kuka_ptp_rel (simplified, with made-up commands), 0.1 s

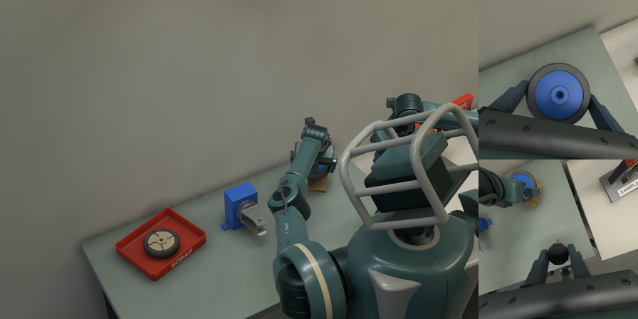R joints 94 53 -74 119 -93 98 -113, 433 -201 229, 28 2 -96, -2 -100 -3, 34. L joints 76 -17 -69 27 -124 64 14, 650 -109 61, 38 -21 -90, -50 -87 -1, 102. Torso joints 399. Base. Camera -751 670 1428, 71 -28 -64, -37 -93 -1

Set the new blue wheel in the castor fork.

R: GRIP(23.4)
L: PTP_REL {A1 -0.03, A2 0.02, A3 -0.03, A4 0.09, A5 -0.04, A6 -0.04, A7 0.14}
L: GRIP(87.1)
